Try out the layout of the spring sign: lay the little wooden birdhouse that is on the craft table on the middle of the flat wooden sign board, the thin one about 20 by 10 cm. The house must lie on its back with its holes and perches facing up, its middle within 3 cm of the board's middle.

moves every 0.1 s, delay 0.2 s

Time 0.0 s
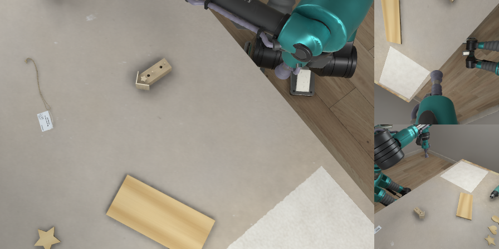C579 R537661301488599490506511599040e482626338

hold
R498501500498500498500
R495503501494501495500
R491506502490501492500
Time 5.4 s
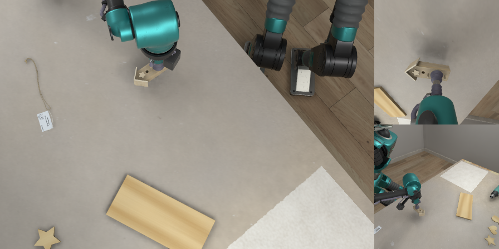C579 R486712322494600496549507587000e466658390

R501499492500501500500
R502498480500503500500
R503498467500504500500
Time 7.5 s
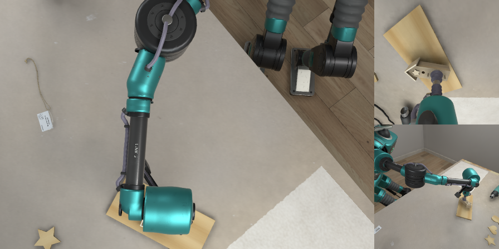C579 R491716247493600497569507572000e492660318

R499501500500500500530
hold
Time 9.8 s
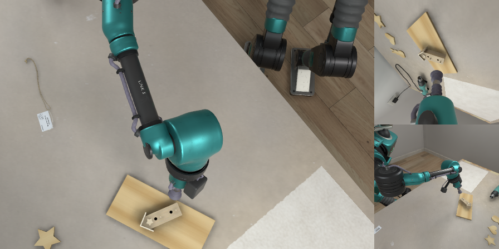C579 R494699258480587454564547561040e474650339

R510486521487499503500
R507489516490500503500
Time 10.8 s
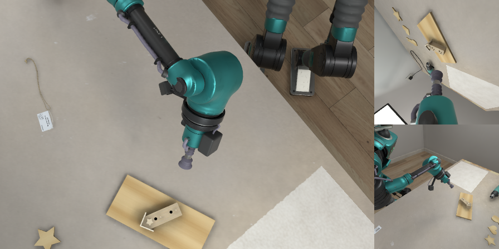C579 R499691269474571434559565547040e468657354

hold
hold
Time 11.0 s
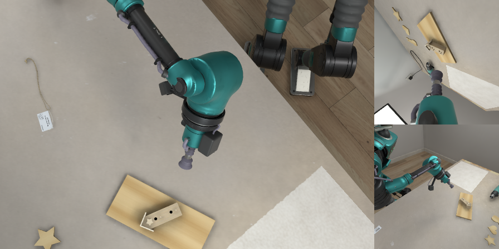C579 R499691269474571434559565547040e468657354

hold
hold
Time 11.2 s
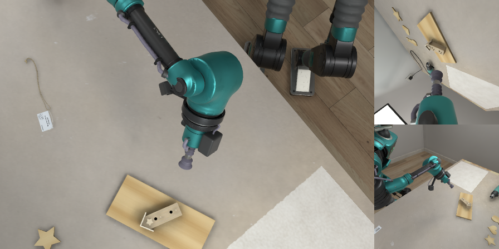C579 R499691269474571434559565547040e468657354

hold
hold
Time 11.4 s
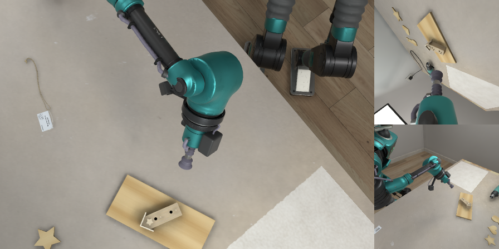C579 R499691269474571434559565547040e468657354

done
